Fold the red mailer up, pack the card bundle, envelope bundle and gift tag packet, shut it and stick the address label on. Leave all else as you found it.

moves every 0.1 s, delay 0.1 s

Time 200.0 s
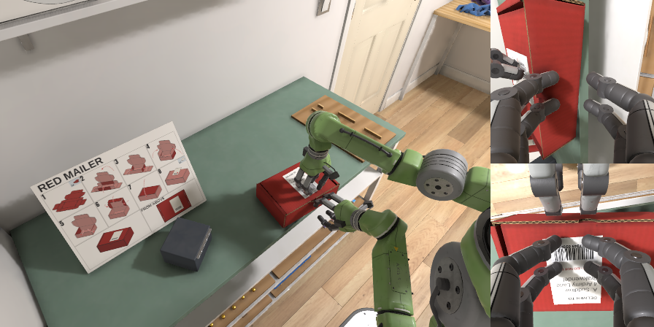C547 R551702415502600498416500446022t519481647i518519647m482522648r482479648e615643374 L561715400457561567533579449030t518523647i518477647m482477646r482523647e573681283

R500479500m500497499 L494499509
R501488500r500502499 L494500510
Rm500498499r500501499 L494500509
hold
R500499499 L499499502
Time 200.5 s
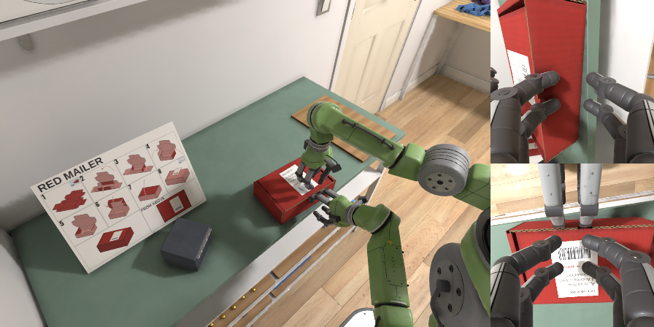C547 R551695415502600498416500446022t519481647i518519647m482519647r482481647e614639374 L558715404457561566533579449030t518523647i518477647m482478646r482523647e574681286

L501500500
hold
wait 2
L501499499
L502499498
L502499498
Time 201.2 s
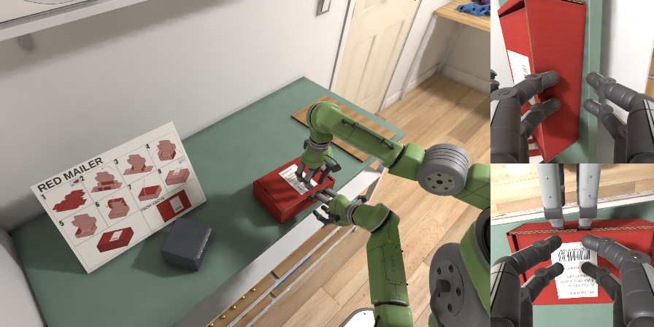C547 R551695415502600497416500446022t519481647i518519647m482519647r482481646e614639374 L558715405457561567533579449030t518523647i518477647m482477646r482523647e574681287

hold
hold
R508497506t500498500i500502500m500502500r500498500 L506496492t500502500i500498500m500498500r500502500
R516493514t500493500i500507500m500507500r500493500 L509492484499499500500t500507500i500492500m500492500r500508500
R523490521t500488500i500512500m500512500r500488500 L498486479498498499500t500512500i500487500m500487500r500513500
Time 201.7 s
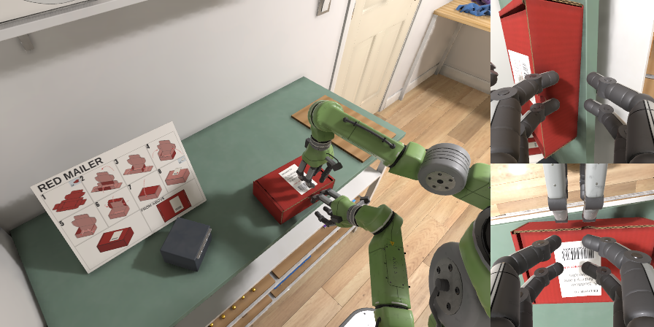C547 R553694417502600498416500446024t519480647i518520647m482520647r482480646e615639374 L560714402457561566533579448032t518524647i518476647m482476646r482524647e574681286

R529488526 L483482478497498498500t500513500i500486500m500486500r500514500
R531487529500499500500 L472480480496499497500
R530488529 L466480482495500497500
R530488529 L463479483494500497500
R530487529 L462479483495500497500
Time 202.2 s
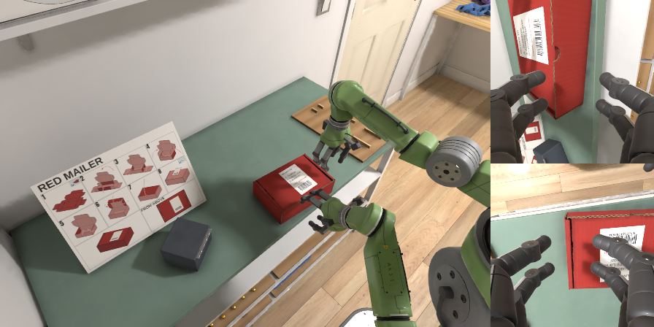C547 R569688432501600497416500446046t519469647i518531647m482531647r482469647e621637379 L547704391460568561538573443061t518538647i518462647m482462646r482538647e574679278

R530487529500499499500 L463479483495499497500
R529488527 L463480482495499497500
R523491520 L463480483495499497500
R515493513 L465480484495500497500
R507496506 L473484487496500498500
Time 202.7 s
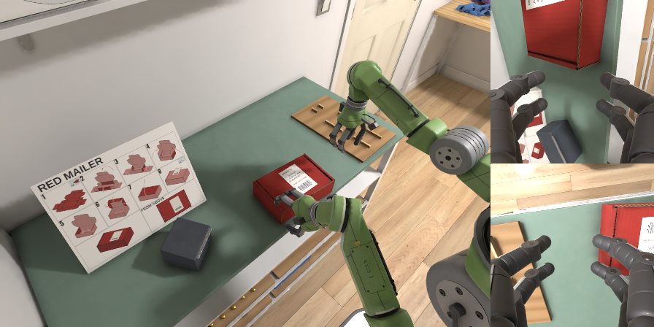C547 R583682445502600497417500445046t519469647i518531647m482531647r482469646e626634385 L527693383464576554543565437062t518539647i518461647m482461646r482539647e576676282

L482490490497499499500
R501500499 L491495494
hold
R501499499 L500499499
hold
hold
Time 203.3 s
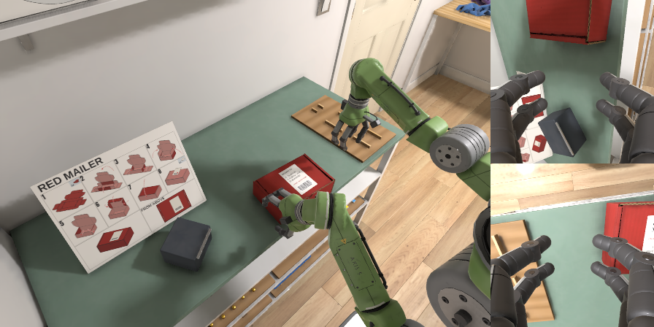C547 R585682446502600497417500445046t519469647i518531647m482531647r482469646e626633386 L520689379465579551544562435062t518539647i518461647m482461646r482539647e575675287

hold
R500499499
R499499498
hold
hold
hold
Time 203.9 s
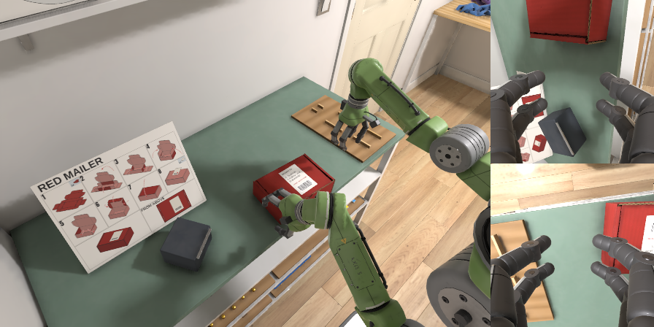C547 R584682446503600497417501445046t519469647i518531647m482531647r482469646e626633386 L520689379465579551544562435062t518539647i518461647m482461646r482539647e575675287

hold
hold
hold
hold
hold
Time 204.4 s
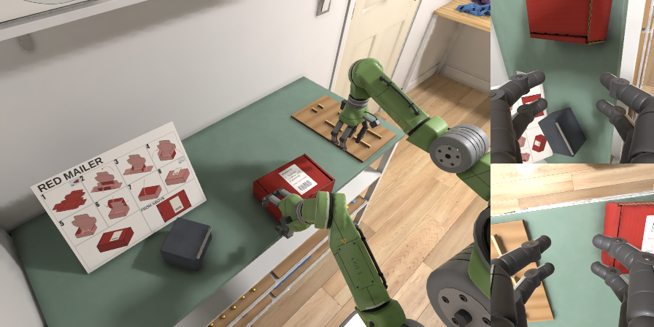C547 R584682446502600497417500445046t519469647i518531647m482531647r482469646e626633386 L520689379465579551544562435062t518539647i518461647m482461646r482539647e575675287

hold
hold
hold
hold
hold
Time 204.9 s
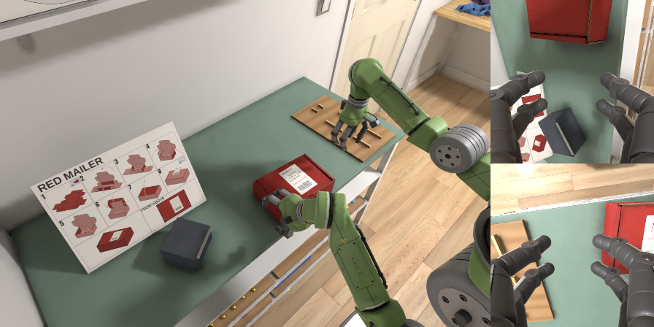C547 R584682446502600497417500445046t519469647i518531647m482531647r482469646e626633386 L520689379465579551544562435062t518539647i518461647m482461646r482539647e575675287

done
